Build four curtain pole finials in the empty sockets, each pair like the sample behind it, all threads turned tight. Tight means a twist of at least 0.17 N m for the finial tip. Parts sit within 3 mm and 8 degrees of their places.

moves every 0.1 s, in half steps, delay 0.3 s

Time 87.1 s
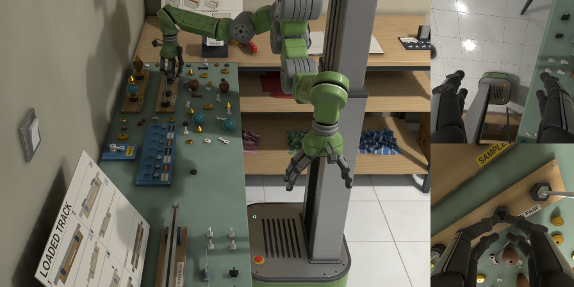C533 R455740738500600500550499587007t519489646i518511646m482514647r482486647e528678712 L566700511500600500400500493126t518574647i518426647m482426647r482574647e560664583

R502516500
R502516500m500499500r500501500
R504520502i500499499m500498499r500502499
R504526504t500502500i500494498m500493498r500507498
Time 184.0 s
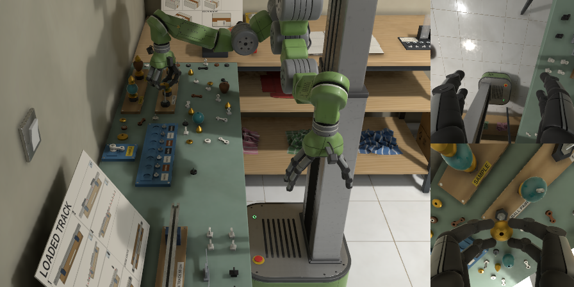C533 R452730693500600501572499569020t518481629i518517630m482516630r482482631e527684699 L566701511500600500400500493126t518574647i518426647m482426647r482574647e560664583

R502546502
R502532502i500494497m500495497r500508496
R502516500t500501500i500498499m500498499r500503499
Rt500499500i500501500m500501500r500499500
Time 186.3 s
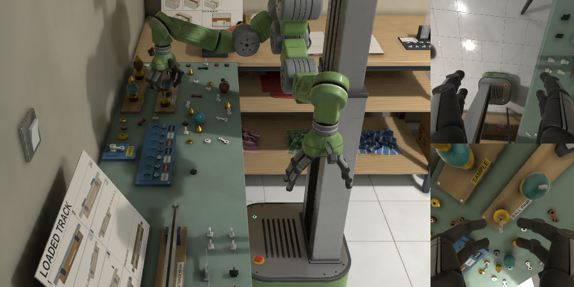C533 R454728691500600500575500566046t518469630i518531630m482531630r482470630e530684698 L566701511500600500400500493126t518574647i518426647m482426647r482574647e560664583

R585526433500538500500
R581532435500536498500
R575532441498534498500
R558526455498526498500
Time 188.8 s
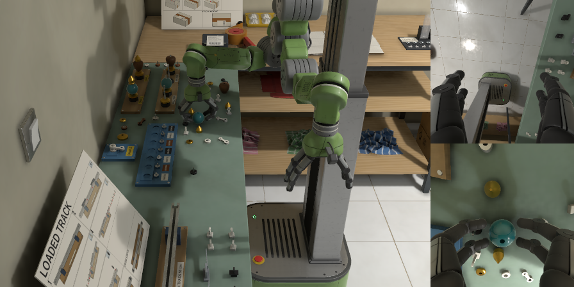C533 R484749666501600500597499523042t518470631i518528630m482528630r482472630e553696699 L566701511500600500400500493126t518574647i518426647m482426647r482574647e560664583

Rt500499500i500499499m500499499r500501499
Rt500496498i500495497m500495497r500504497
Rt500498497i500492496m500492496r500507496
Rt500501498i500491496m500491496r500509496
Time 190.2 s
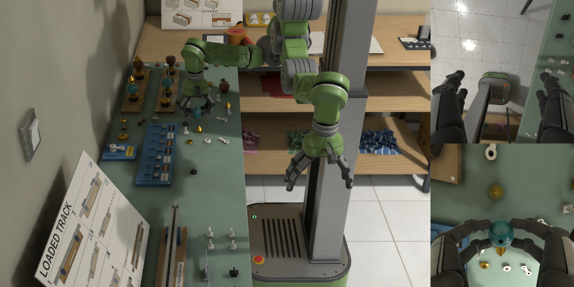C533 R481741669500600500597500523027t518477629i518520630m482520630r482477631e549694698 L566701511500600500400500493126t518574647i518426647m482426647r482574647e560664583

R427442555
R431446555
R438450551t500501500i500496498m500496498r500508497
R452462540
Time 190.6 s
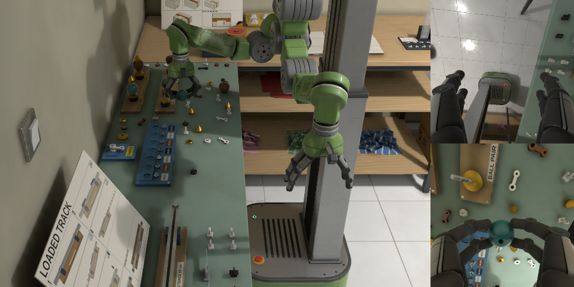C533 R466729679501600500597499523027t518477629i518520630m482520630r482477631e536688697 L566701511500600500400500493126t518574647i518426647m482426647r482574647e560664583

R466476528
R484488516
Rm500495498
hold
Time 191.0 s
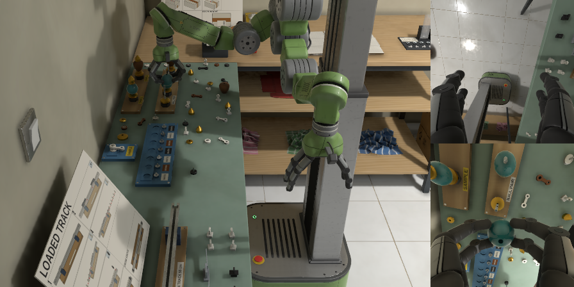C533 R454720688501600500597499523027t518477629i518520630m482520630r482477631e525681698 L566701511500600500400500493126t518574647i518426647m482426647r482574647e560664583

hold
hold
hold
R498508514
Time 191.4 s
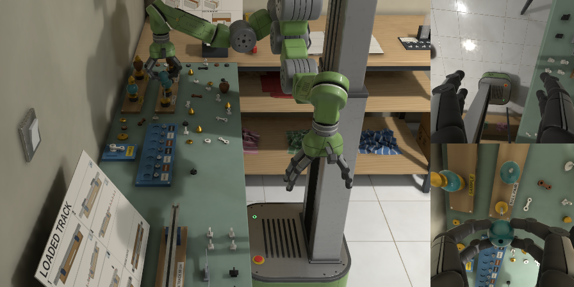C533 R453719690501600500597499523027t518477630i518520630m482520630r482477631e525681698 L566701511500600500400500493126t518574647i518426647m482426647r482574647e560664583

R496516524e500504508
R498522522e504504506
R500522512500502502500
R502520504
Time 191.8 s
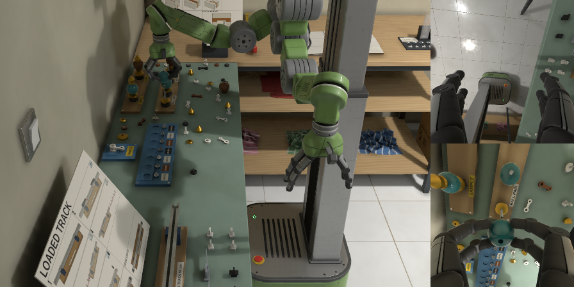C533 R452721692501600500597499524027t518477630i518520630m482520630r482477631e525681698 L566701511500600500400500493126t518574647i518426647m482426647r482574647e560664583

R502516502
R502520500
R502528502
R502544500
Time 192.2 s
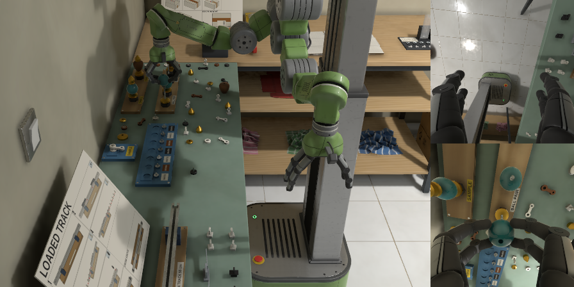C533 R452725693500600500597500523027t518477630i518520630m482520630r482477631e526683699 L566701511500600500400500493126t518574647i518426647m482426647r482574647e560664583

R504554502
R502548502
R502534502m500496498r500507497
R502518502i500499499m500498499r500502499
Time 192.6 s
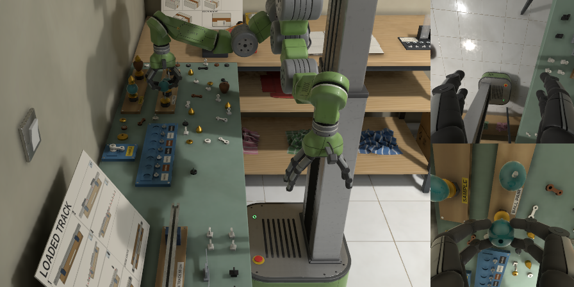C533 R452734693500600500597500523027t518477630i518520630m482520630r482477631e527687699 L566701511500600500400500493126t518574647i518426647m482426647r482574647e560664583

Rt500499500i500501500m500501500r500499500
Rt500498500r500498500
Rt500497500i500502500m500502500r500498500
Rt500497500i500503500m500503500r500497500
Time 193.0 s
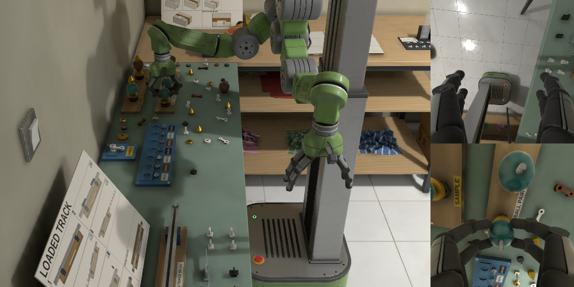C533 R452739693500600500597500523028t518477629i518520630m482520630r482477631e528688699 L566701511500600500400500493126t518574647i518426647m482426647r482574647e560664583

Rt500497500i500504500m500504500r500497500
Ri500505500m500504500
Rt500500501m500503500
Rm500502500
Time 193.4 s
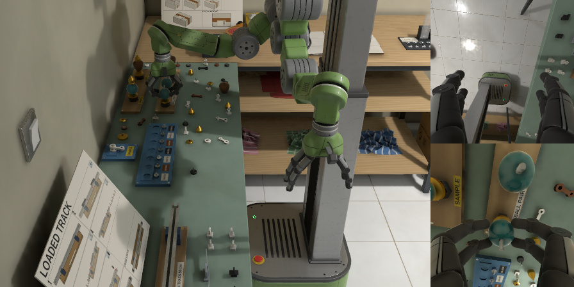C533 R452739693500600500597500523034t518473629i518523630m482523630r482474631e528688699 L566701511500600500400500493126t518574647i518426647m482426647r482574647e560664583

hold
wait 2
R502482500
R504464500500498500500t500504500i500498500m500497500r500503499
R506446494500494500500t500502500i500499500m500498500r500502499
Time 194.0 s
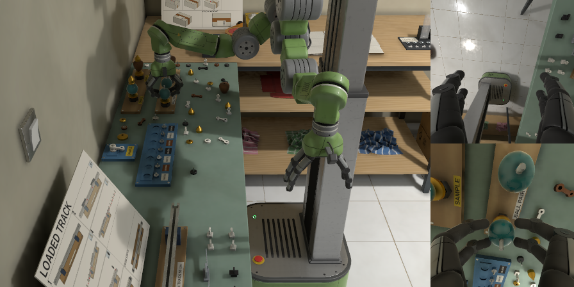C533 R452739693500600500597500523038t518473630i518527630m482526630r482473631e528688699 L566701511500600500400500493126t518574647i518426647m482426647r482574647e560664583

R512438482500490500500t500504499i500495499m500495499r500506498
R522452458500478500500t500502500i500497500m500498500r500503500
R535478436500464498500t500501499m500497499r500503499
R543502420500452498500t500499501i500499501m500500501r500500501
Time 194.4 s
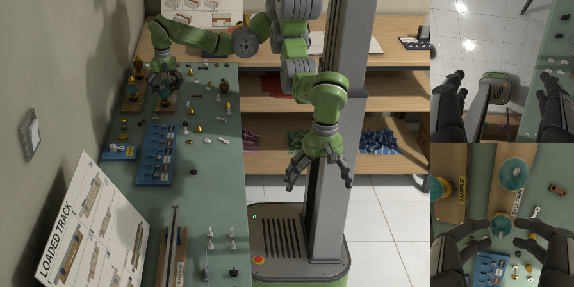C533 R452732693500600500597500524034t518476631i518526630m482525630r482474631e527686699 L566701511500600500400500493126t518574647i518426647m482426647r482574647e560664583

R545516412500448500500t500499500i500498500m500498500r500502500
R547522408500446500500t500502500i500495499m500495499r500505499
R549524408498446500500t500501500i500500501m500500501r500500501
R549526408498448498500i500501501m500501501r500499501
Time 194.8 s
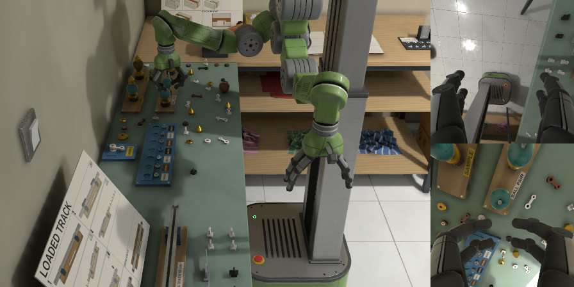C533 R459727678500600501586500551030t518477630i518523630m482522630r482477630e532685695 L566701511500600500400500493126t518574647i518426647m482426647r482574647e560664583

R549526410498448498500m500503501
R547526410498446500500
R547526410498446500500r500499500
R547524412498450500500
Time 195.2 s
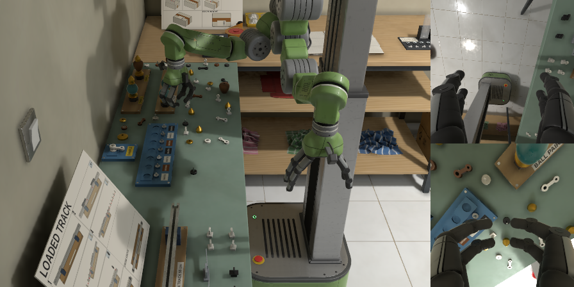C533 R468732661500600501564499577027t518478630i518521631m482521631r482479630e536687692 L566701511500600500400500493126t518574647i518426647m482426647r482574647e560664583

R543522420498454500500
R533516438498464500500
R522512460498476500500
R512504480498488500500
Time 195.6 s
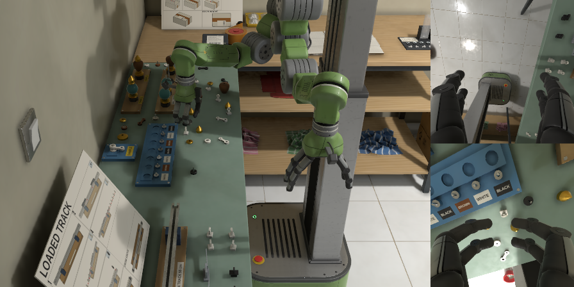C533 R479738640500600501527499596029t518477630i518522631m482522631r482478631e538688685 L566701511500600500400500493126t518574647i518426647m482426647r482574647e560664583

hold
hold
hold
R500516502
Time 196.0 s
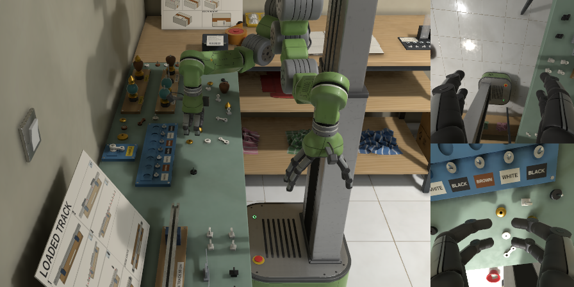C533 R483740632500600501512499599029t518477630i518522631m482522631r482477631e539688683 L566701511500600500400500493126t518574647i518426647m482426647r482574647e560664583

R500534502
R500548502
R500552500
R500546502
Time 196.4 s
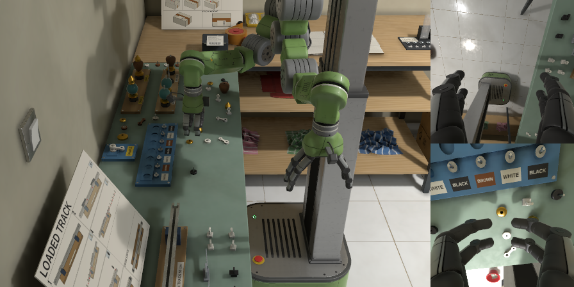C533 R482741632500600501512499599029t518477630i518522631m482522631r482477631e539688683 L566701511500600500400500493126t518574647i518426647m482426647r482574647e560664583

R500530502
R502514502
hold
hold
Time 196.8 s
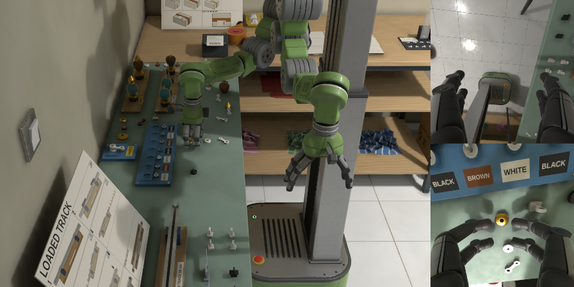C533 R482751632500600501512499599029t518477630i518522631m482522631r482477631e539690684 L566701511500600500400500493126t518574647i518426647m482426647r482574647e560664583

Rt500503500i500497500m500497500r500503500
Rt500506500i500495500m500495500r500505500
Rt500505500i500495500m500495500
Rt500504500i500495500m500495500r500505500
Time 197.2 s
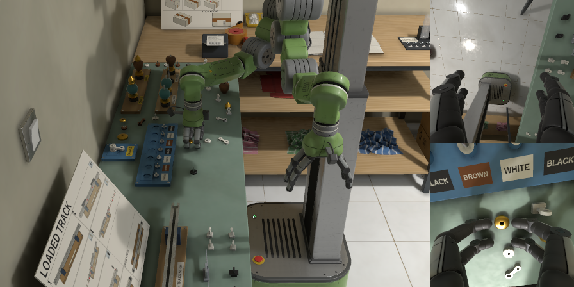C533 R482753632500600501512499599028t518478630i518522631m482522631r482478631e539690684 L566701511500600500400500493126t518574647i518426647m482426647r482574647e560664583

Rt500497500i500499500m500495500r500505500
Rt500497500m500495500r500505500
Rt500500499i500497498m500498499r500502499
Rt500505498i500492497m500495497r500504497
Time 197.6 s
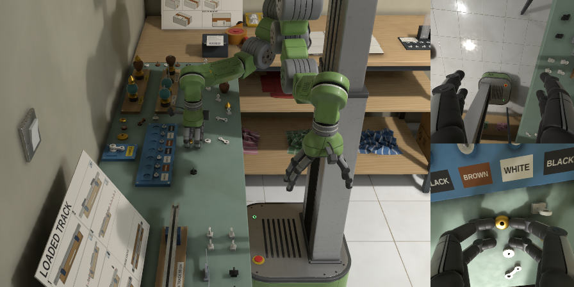C533 R482753632500600501512499599020t518482631i518518631m482516631r482484631e539690684 L566701511500600500400500493126t518574647i518426647m482426647r482574647e560664583

Rt500508497i500489495m500493495r500507495
Rr500506497
Ri500491496m500495498r500505498
Rm500498500r500502500
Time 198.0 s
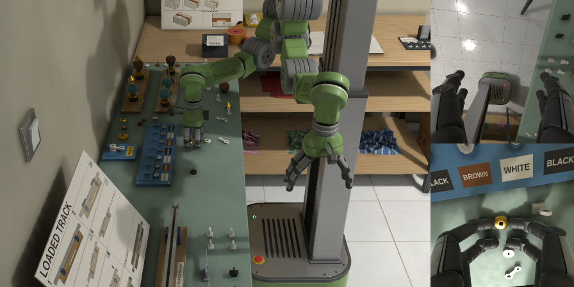C533 R482753632500600501512499599018t518482630i518516630m482511628r482489628e539690684 L566701511500600500400500493126t518574647i518426647m482426647r482574647e560664583

hold
hold
hold
R500482504
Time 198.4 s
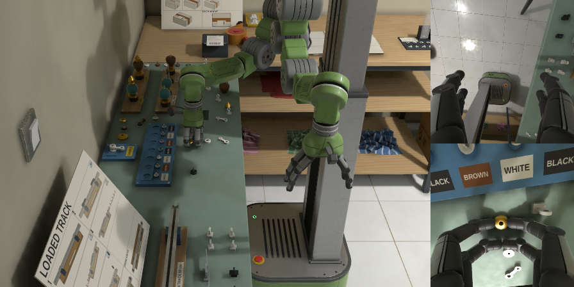C533 R482753632500600501512499599017t518482630i518516630m482507627r482492627e539690684 L566701511500600500400500493126t518574647i518426647m482426647r482574647e560664583

R500462508
R494446522
R486440542
R475446568
R467456590
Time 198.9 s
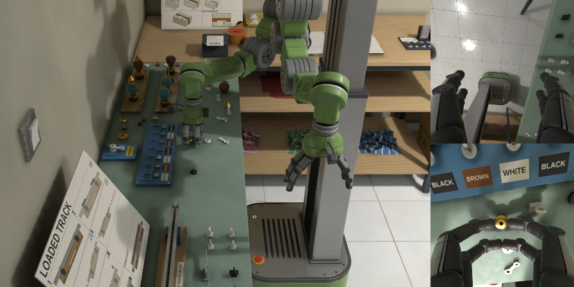C533 R482748633500600501512500599017t518482630i518516630m482507627r482492627e539689685 L566701511500600500400500493126t518574647i518426647m482426647r482574647e560664583

R465462600
R463464602
R463464602
R465464602
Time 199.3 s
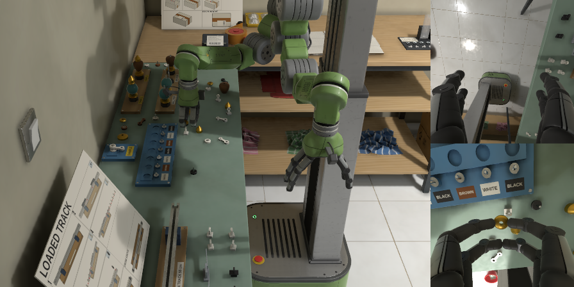C533 R476738648500600500512500599017t518482630i518516630m482507627r482492627e540688690 L566701511500600500400500493126t518574647i518426647m482426647r482574647e560663583

R465464602
R463466602
R465466600
R467468592
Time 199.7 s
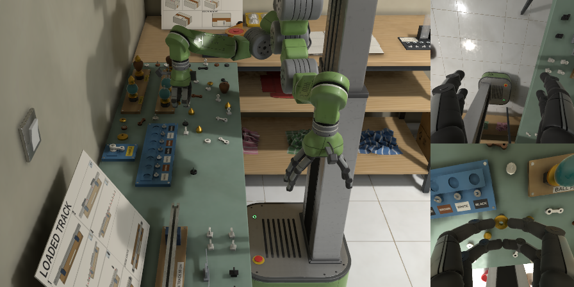C533 R469730668500600500512500599017t518482630i518516630m482507627r482492627e539684695 L566701511500600500400500493126t518574647i518426647m482426647r482574647e560663583

R475474572
R484482550
R492490526
hold
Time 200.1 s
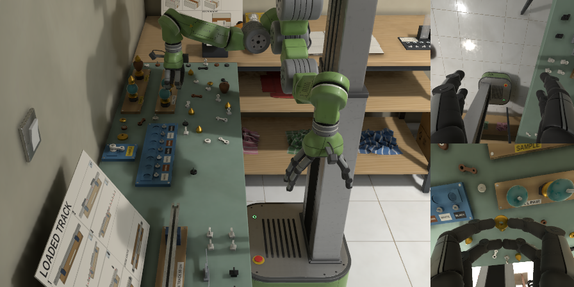C533 R462724688500600500512500599017t518482630i518516630m482507627r482492627e535680699 L566701511500600500400500493126t518574647i518426647m482426647r482574647e560664583

hold
hold
hold
R488510502
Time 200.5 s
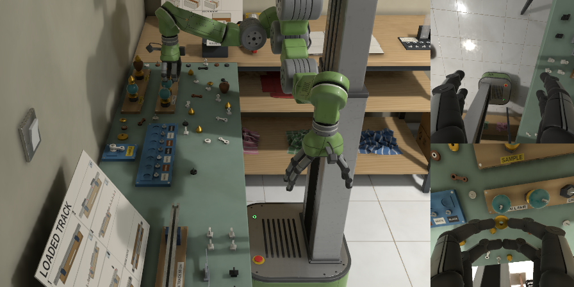C533 R460722693500600500512500599017t518482630i518516630m482507627r482492627e534679699 L566701511500600500400500493126t518574647i518426647m482426647r482574647e560664583

R476518504
R480522504
R492522502
R500520502
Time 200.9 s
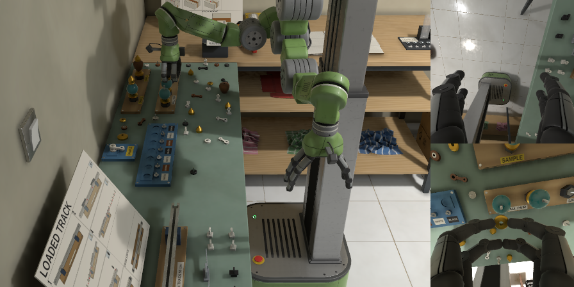C533 R459723692500600501512499599017t518482630i518516630m482507627r482492627e533679699 L566701511500600500400500493126t518574647i518426647m482426647r482574647e560664583

R502518502
R502520502
R502520502t500504498i500493497
R502512502t500502499i500497499
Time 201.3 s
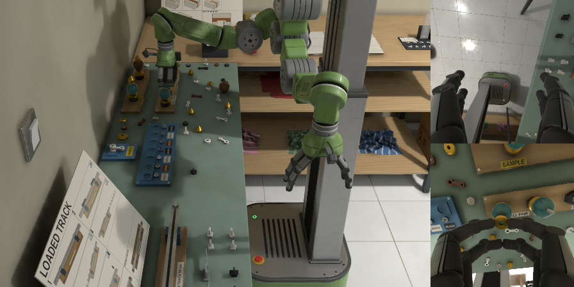C533 R456728693500600501512499599017t518482630i518516630m482507627r482492627e531682699 L566701511500600500400500493126t518574647i518426647m482426647r482574647e560664583

R502504502t500499500i500501500m500501500r500499500
Rt500499500m500502500r500498500
Rt500498500i500502500m500503500r500497500
Rt500497500i500503500m500503500r500497500
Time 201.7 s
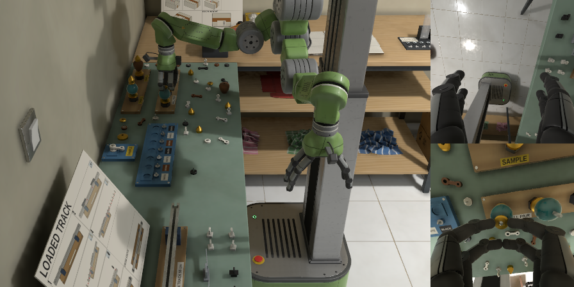C533 R456732693500600501512499599018t518482631i518516630m482507627r482492627e531683699 L566701511500600500400500493126t518574647i518426647m482426647r482574647e560664583

Rt500494500i500507500m500511502r500489502
Rt500497500i500505500m500512503r500489503
Rr500490503
Rm500506502
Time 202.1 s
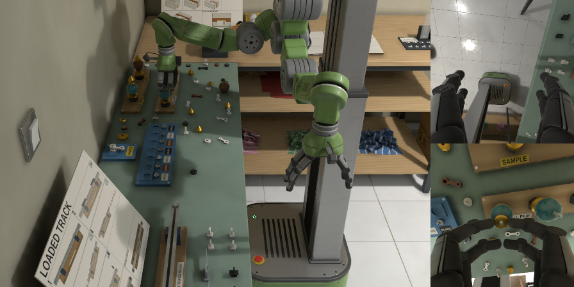C533 R456731693500600501512499599022t518480631i518518630m482510627r482490627e531683699 L566701511500600500400500493126t518574647i518426647m482426647r482574647e560664583

Rr500497501
hold
hold
hold
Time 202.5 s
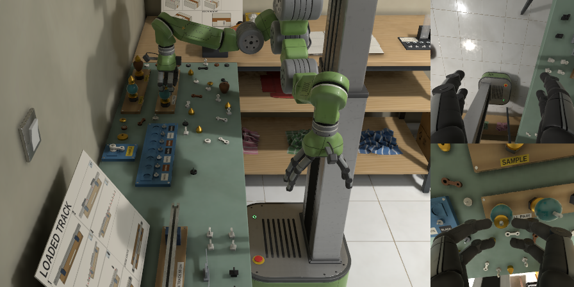C533 R456731693500600501512499599029t518477631i518522630m482521630r482479630e531683699 L566701511500600500400500493126t518574647i518426647m482426647r482574647e560664583

R498482498500504500500t500498500i500502500m500503500r500497500
R494466496500510500500i500503500
R486466490500518500500
R480476484498526500500
R480486486500526500500
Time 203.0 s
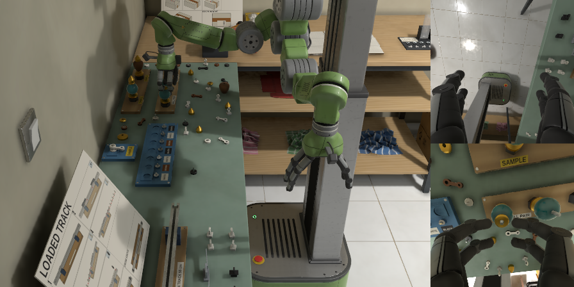C533 R455728692500600501515499599032t518476631i518524631m482524630r482476630e530681699 L566701511500600500400500493126t518574647i518426647m482426647r482574647e560664583

R486492490500520500500
R494498496500510500500
hold
hold
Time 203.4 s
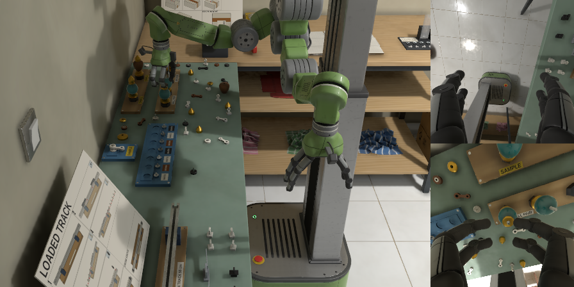C533 R451725689500600501531499595034t518475631i518525631m482525630r482475630e526680698 L566701511500600500400500493126t518574647i518426647m482426647r482574647e560664583

hold
B501501500
B504508500
B510520500
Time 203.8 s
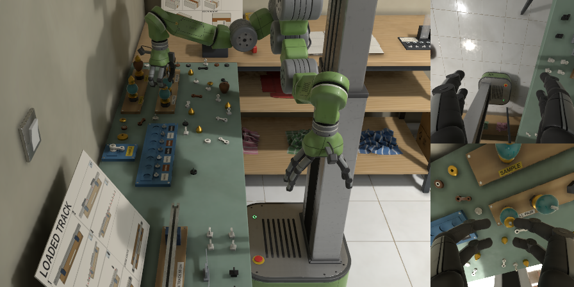C533 R451725689500600501533499594034t518475631i518525631m482525630r482475630e525680698 L566701511500600500400500493126t518574647i518426647m482426647r482574647e560664583

B516533500
B522544500
B525550500
B526552499
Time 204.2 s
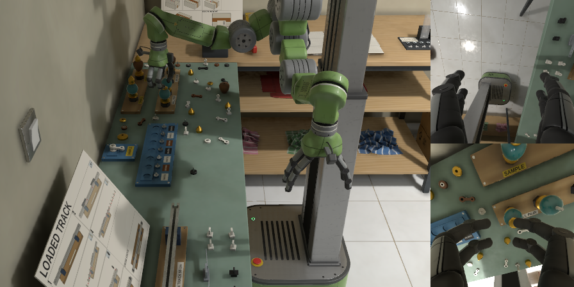C533 R448725684500600500533500594034t518475631i518525631m482525630r482475630e522680690 L563699506499600499400499493126t518574647i518426647m482426647r482574647e557664576

B524548499
B521541500
B515529500
B508515500
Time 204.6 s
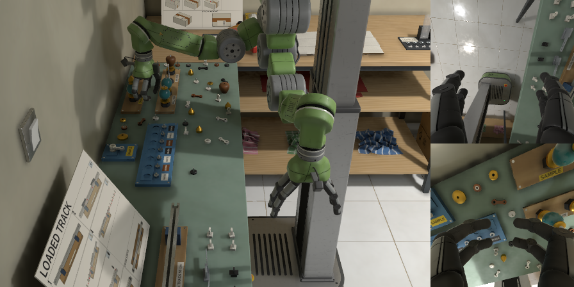C533 R437725660501600501533499594034t518475631i518525631m482525630r482475630e511680669 L551701481500600501400500493126t518574647i518426647m482426647r482574647e546664555

hold
hold
hold
hold
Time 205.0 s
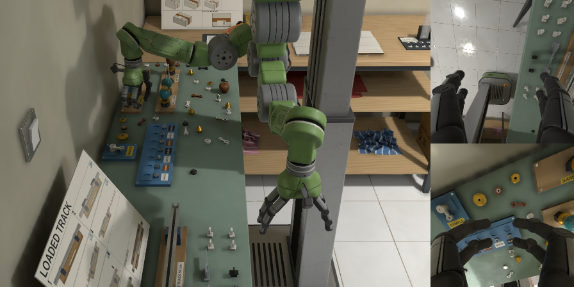C533 R433725652500600501533499594034t518475631i518525631m482525630r482475630e508680661 L547701474500600500400500493126t518574647i518426647m482426647r482574647e542663547

hold
hold
hold
R502498502
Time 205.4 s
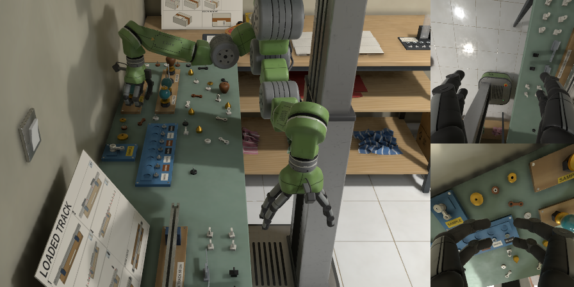C533 R433725654500600500533500594034t518475631i518525631m482525630r482475630e508680662 L548700475500600500400500493126t518574647i518426647m482426647r482574647e543664547

hold
hold
R492508494500512500500
R480518482500524500500
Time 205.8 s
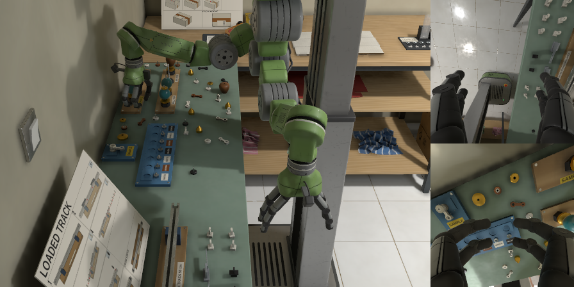C533 R433725653500600501533499594034t518475631i518525631m482525630r482475630e507680661 L548701474500600500400500493126t518574647i518426647m482426647r482574647e542664547

R466530470500540500500
R456538464500554500500
R452544460500562502500
R454542460500562502500
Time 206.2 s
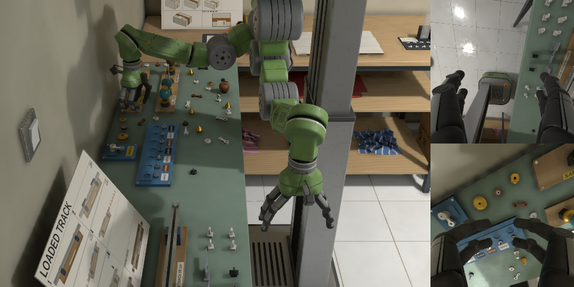C533 R429728650501600501548499588034t518475631i518525631m482525630r482475630e503681660 L548701475500600500400500493126t518574647i518426647m482426647r482574647e542664547

R464534468500550502500
R474522478498534502500
R488512490498518502500
Rt500498500
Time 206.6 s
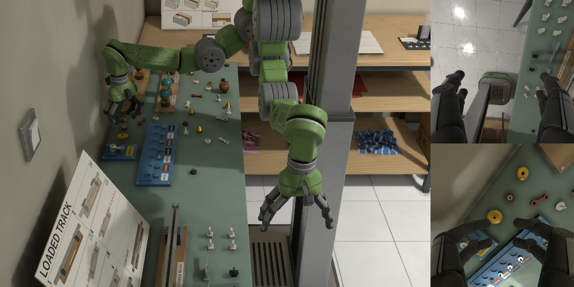C533 R419737641502600501579498561034t518475631i518525631m482525630r482475630e494680656 L548701475500600500400500493126t518574647i518426647m482426647r482574647e542664547

Rt500497500
hold
R494502504t500497500
R492516504t500496500
